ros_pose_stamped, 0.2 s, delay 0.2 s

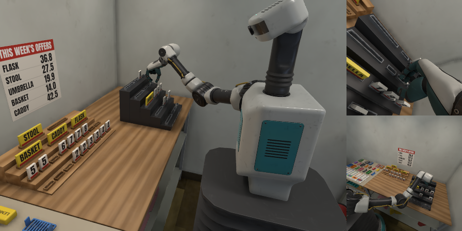R 560 -624 207, 1 -25 -97, 100 1 1, 19, tips 15 30 124, 24 64 125, 6 64 125, -10 41 65, -22 39 58. Base. Camera 185 607 619, 17 -88 -44, -97 -23 9
pose: {position: {x: 0.5600, y: -0.6241, z: 0.2068}, orientation: {x: 0.697, y: 0.706, z: -0.085, w: 0.091}}
gripper: {position: 0.0188}
thumb: {thumb_x: 0.0150, thumb_y: 0.0301, thumb_z: 0.1239}
index: {index_x: 0.0242, index_y: 0.0639, index_z: 0.1252}
middle: {middle_x: 0.0059, middle_y: 0.0638, middle_z: 0.1251}
ring: {ring_x: -0.0103, ring_y: 0.0410, ring_z: 0.0649}
little: {little_x: -0.0219, little_y: 0.0394, little_z: 0.0584}
base: {forward: 0.0000, left: 0.0000, turn_left: 0.000}

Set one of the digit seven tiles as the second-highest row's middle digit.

pose: {position: {x: 0.5853, y: -0.5212, z: 0.2221}, orientation: {x: 0.696, y: 0.710, z: -0.086, w: 0.064}}
gripper: {position: 0.0189}
thumb: {thumb_x: 0.0146, thumb_y: 0.0295, thumb_z: 0.1240}
index: {index_x: 0.0242, index_y: 0.0643, index_z: 0.1252}
middle: {middle_x: 0.0059, middle_y: 0.0639, middle_z: 0.1251}
ring: {ring_x: -0.0103, ring_y: 0.0409, ring_z: 0.0651}
little: {little_x: -0.0209, little_y: 0.0395, little_z: 0.0593}
